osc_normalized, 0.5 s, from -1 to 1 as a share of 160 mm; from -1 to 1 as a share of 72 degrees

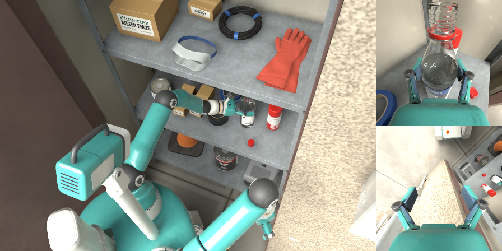R 414 -197 1196, 0 0 -100, 0 100 0, 96. L 683 414 777, 94 -25 -23, -26 -97 0, 68. Camera 231 -459 2299, 8 51 -86, 93 -34 -12

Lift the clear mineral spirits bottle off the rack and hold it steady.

[-0.006, 0.141, -0.197, 0.088, 0.050, -0.066, -1.00, -0.001, -0.018, 0.147, -0.001, -0.001, -0.022, -0.31]
